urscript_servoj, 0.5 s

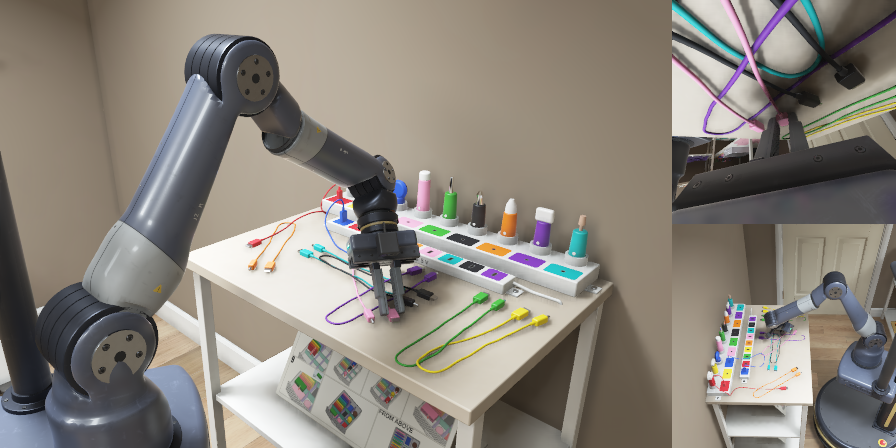R joints -27 42 79 -33 85 134, 485 81 16, -8 -64 -76, 99 -12 0, 16. Torso joints 343. Base. Camera 151 -653 481, 29 88 -37, 95 -31 0
servoj([-0.4670, 0.7400, 1.3764, -0.5681, 1.4785, 2.3412])
rq_move(219)
set_torso([0.343])
set_base([0.000, 0.000, 0.0000])

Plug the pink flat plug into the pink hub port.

servoj([-0.4673, 0.7195, 1.3671, -0.5668, 1.5038, 2.3252])
rq_move(255)
